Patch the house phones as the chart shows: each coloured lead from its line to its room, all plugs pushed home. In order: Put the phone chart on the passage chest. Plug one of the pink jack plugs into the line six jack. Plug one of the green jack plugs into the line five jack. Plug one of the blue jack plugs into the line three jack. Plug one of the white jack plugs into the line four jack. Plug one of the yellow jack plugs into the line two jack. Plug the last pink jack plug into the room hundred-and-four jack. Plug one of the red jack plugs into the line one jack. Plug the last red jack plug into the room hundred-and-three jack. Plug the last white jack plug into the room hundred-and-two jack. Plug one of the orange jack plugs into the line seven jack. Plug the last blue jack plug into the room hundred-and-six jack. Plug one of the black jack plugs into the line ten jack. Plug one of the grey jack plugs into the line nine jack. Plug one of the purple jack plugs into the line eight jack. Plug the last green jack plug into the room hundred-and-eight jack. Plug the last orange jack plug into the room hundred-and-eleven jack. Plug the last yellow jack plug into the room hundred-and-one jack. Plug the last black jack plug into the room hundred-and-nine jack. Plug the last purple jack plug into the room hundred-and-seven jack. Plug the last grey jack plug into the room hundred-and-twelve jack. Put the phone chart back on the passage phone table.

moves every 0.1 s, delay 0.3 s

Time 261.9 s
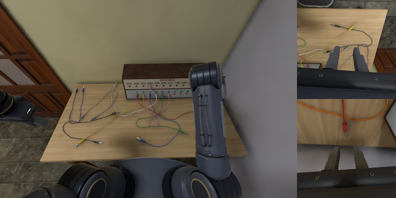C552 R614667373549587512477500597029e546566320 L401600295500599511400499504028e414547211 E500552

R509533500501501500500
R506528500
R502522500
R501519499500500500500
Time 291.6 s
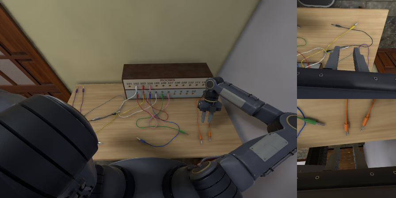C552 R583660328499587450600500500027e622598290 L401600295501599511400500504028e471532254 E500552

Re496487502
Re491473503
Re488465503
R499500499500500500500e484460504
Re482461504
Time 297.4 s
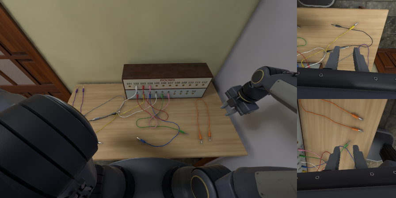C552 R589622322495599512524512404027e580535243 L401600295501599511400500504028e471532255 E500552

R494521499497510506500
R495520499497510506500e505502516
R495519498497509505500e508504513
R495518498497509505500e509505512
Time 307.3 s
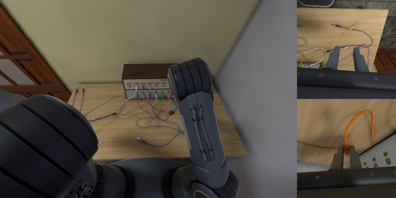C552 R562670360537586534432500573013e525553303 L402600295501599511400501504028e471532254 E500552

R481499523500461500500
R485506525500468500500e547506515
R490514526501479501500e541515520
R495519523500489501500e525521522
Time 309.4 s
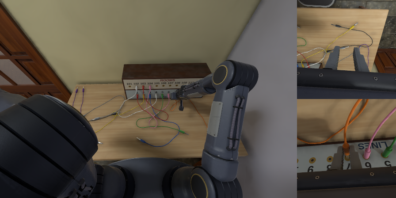C552 R550678387498587550400500496013e564562315 L401600294501599511400501504028e471532254 E500552

R500499499
hold
hold
R500499503
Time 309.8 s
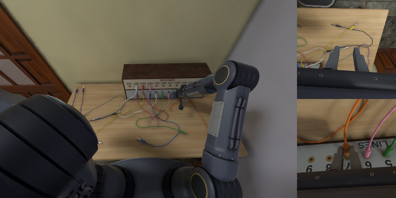C552 R550677388498587550400500496013e565563316 L401600294501599511400500504028e471532254 E500552

R500499507
R500499510
R500499512
R500499512
R500498513
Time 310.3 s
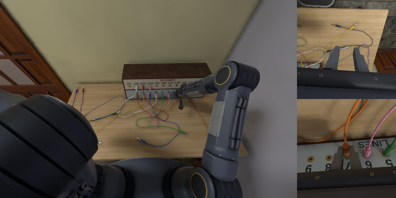C552 R550677390498587550400500496013e568565317 L401600295501599511400500504028e471532254 E500552

R500498515
R500497517
R500498513
R500497511
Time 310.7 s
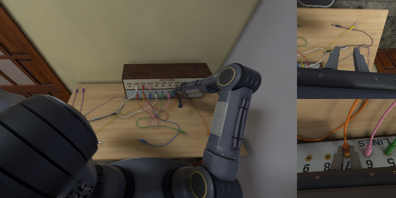C552 R550678392498588548400500496013e571567318 L401600295501599511400500504028e471532255 E500552

hold
hold
hold
R500498507
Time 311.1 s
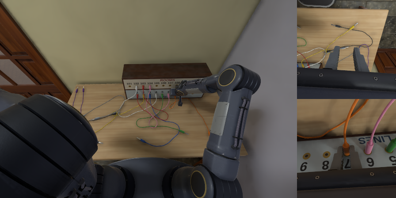C552 R550678395498588548400500497013e572569319 L401600295501599511400500504028e471532255 E500552

R500498503
R500498501
R500498499502500500516
hold
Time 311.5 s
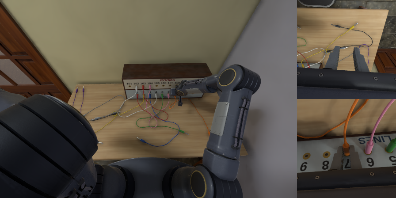C552 R550678394498587549400500497013e571568318 L401600295501599511400500504028e471532255 E500552

hold
hold
hold
hold
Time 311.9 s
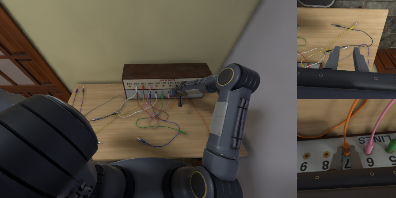C552 R550677394498587550400500497028e570567317 L401600294501599511400500504028e471532254 E500552

hold
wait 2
L500501500499500501500
L501502501498499501500
L502504502497497501500e499500502
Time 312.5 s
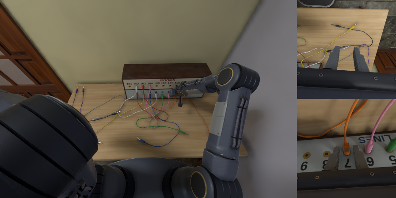C552 R550677394498587550400500497029e570567317 L401600294501599511400500504028e471532254 E500552

L503505504497496501500e499500501
L504507506496495502500e499500502
L505509507494494503500e500500504
L507511508493493503500e500500505
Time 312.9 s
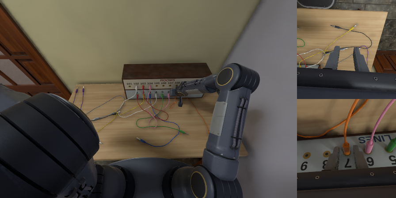C552 R550677394498587550400500497029e570567317 L402601296499600507400499500028e471532255 E500552

L508512510494492504500e500500506
L509514511494491506500e500500506
L510515512494491507500e500501507
L511517512494490508500e499501507
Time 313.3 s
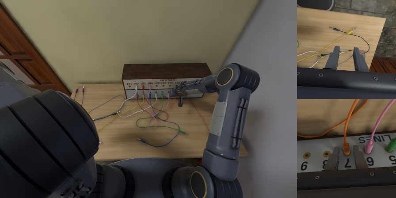C552 R550677394498587550400500497029e570567317 L405606300494600498401494491028e471532257 E500552

L512518514495490509500e499501508
L514518514496491509500e499501508
L516520515497491510500e499501509
L518521516498491511500e498501509
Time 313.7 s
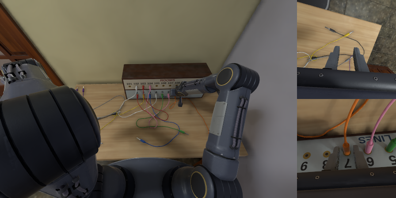C552 R550677394498587550400500497029e570567317 L409613305484598487404482478028e471532259 E500552

L520521517500491512500e498501509
L523522516502492511500e498501509
L525523515504493510500e498501509
L528524515506494510500e497501509
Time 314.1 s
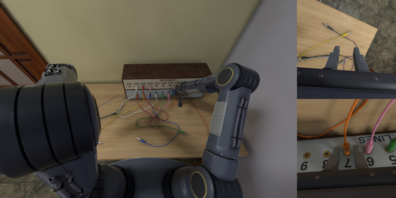C552 R550677394498587550400500497029e570567317 L417622313471594481412466467028e471533263 E500552

L531523515508495509500e497501509
L533523513510495507500e497501509
L536524511511496505500e497501509
L539524509511496503500e496502510
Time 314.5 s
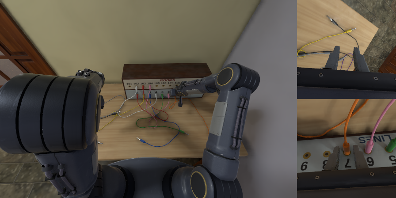C552 R550677394498587550400500497029e570567317 L426631318460590483420457458028e470533266 E500552

L541523507511496500500e496502510
R499499499 L542522505512497498500e496502510
L543520501512497497500e496501509
L544519498511497495500e496501509
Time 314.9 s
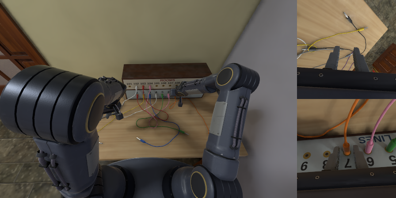C552 R550677394498587550400500497029e569567317 L441640323454589493426458448028e469534270 E500552

L543517496510497493500e495502509
L543515494509497492500e495502508
L541513491508497492500e496502508
L538511489506497492500e496501508
